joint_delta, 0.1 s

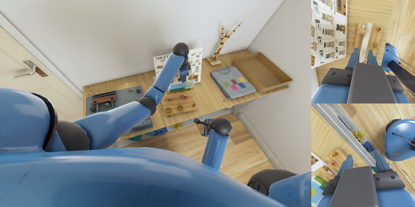R joints 6 -17 135 0 -103 85, 360 -245 889, 25 -2 -97, -97 2 -25, 66. L joints -23 42 79 11 -108 -38, 627 -55 1021, 12 -24 -96, -91 -42 -1, 30. Torso joints 685. Base. Camera 94 14 1593, 47 10 -88, 21 -98 0

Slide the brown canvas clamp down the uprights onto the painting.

R499500500500500501500 L517501517487520543531 B500500500
